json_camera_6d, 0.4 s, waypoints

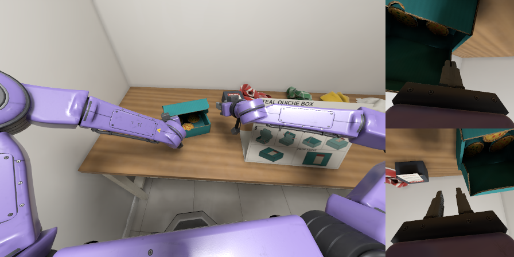R 138 -111 597, -23 -29 93, -96 22 -17, 32. L -126 -45 608, -27 -31 91, -93 31 -17, 2. Base. Camera 584, 0 -63 -78
{"right": {"position": [0.138, -0.111, 0.597], "rotation": [0.154, 0.932, 0.328, -0.960, 0.220, -0.172], "gripper": 0.032}, "left": {"position": [-0.126, -0.045, 0.608], "rotation": [0.232, 0.896, 0.378, -0.933, 0.315, -0.174], "gripper": 0.002}, "base": [0.000, 0.000, 0.000]}

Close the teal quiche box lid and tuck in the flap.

{"right": {"position": [0.071, -0.163, 0.548], "rotation": [0.686, 0.685, 0.248, -0.627, 0.728, -0.277], "gripper": 0.038}, "left": {"position": [-0.126, -0.046, 0.608], "rotation": [0.230, 0.894, 0.385, -0.933, 0.315, -0.175], "gripper": 0.000}, "base": [0.000, 0.000, 0.000]}
